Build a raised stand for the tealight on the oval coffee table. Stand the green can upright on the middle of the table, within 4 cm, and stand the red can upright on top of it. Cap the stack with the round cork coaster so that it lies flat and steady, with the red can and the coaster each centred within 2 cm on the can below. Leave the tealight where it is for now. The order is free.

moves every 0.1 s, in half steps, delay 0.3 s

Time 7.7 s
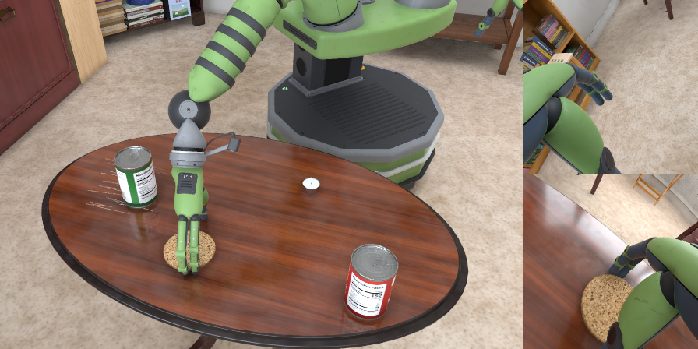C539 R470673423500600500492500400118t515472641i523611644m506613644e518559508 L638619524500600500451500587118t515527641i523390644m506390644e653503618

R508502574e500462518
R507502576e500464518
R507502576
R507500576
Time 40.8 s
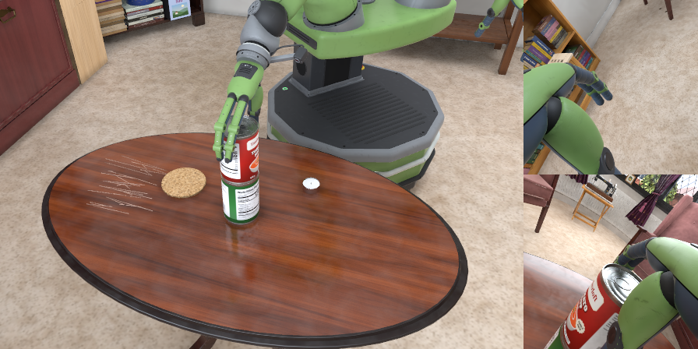C539 R491633444488594468466466413118t515472640i523611643m506610644e560527528 L639619524500600500451500587118t515527641i523390644m506390644e653503618

R493408506e461430566
R475420518504498499500e433430566
R448464534512496497500e397446551
R426518547517492494500e378470525
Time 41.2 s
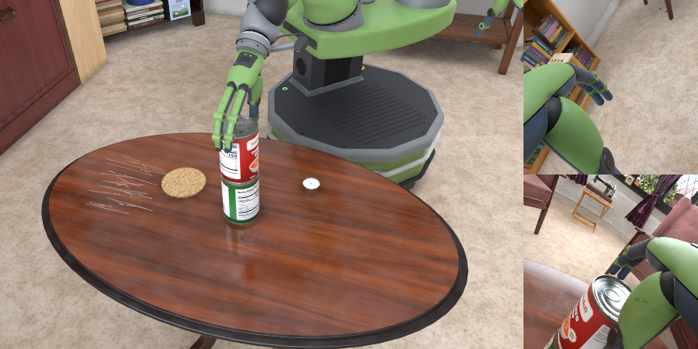C539 R490623444488594468466465413118t515473640i523611644m506610644e556519535 L639619524500600500451500587118t515527641i523390644m506390644e653503618

R419550551519490494500
R419566551519490494500
R421570550517490494500
R423572550517492494500
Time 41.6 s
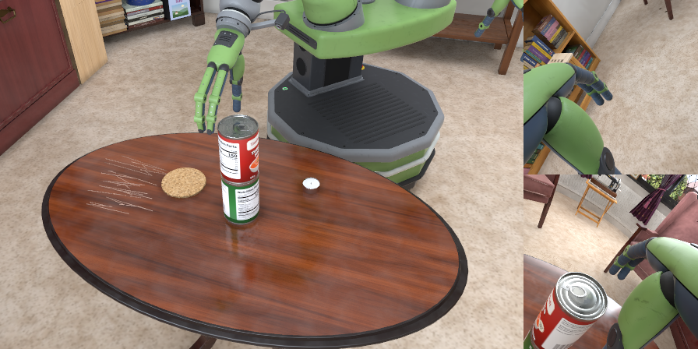C539 R479623452491597476469475408118t515473640i523611644m506610644e537512541 L638619524500600500451500587118t515527641i523390644m506390644e653503618

R425576549517492494500
R435584541517490494500
R448596534517490494500
R466596522518492496500
